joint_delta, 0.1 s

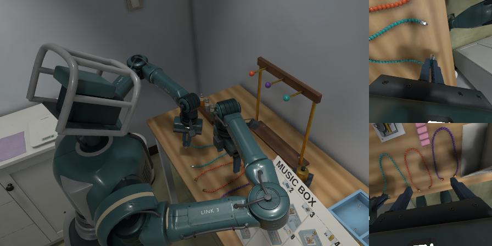R joints 100 29 -85 107 -79 97 -99, 404 -77 959, 0 0 -100, -4 -100 0, 96. L joints 100 42 -103 119 -80 87 -46, 352 158 861, -14 8 -99, -84 51 16, 6. Torso joints 302. Base. Camera 60 -622 1690, 27 71 -65, 89 -44 -11

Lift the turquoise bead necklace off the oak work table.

R487446483499483474629465 L505514503424590555567498 B500500500
